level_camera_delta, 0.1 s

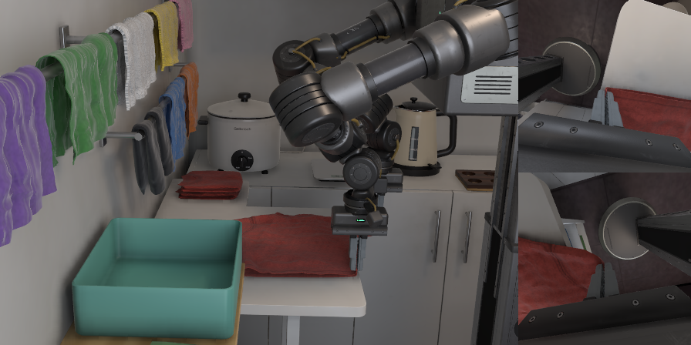R 288 608 1587, 0 100 0, 100 0 -2, 3. L 212 620 1349, 0 100 0, -100 0 2, 3. Base. Camera 645, 0 30 95, 100 -1 0

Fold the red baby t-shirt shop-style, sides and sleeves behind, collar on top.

R504500500500500500503 L504499499500500500503
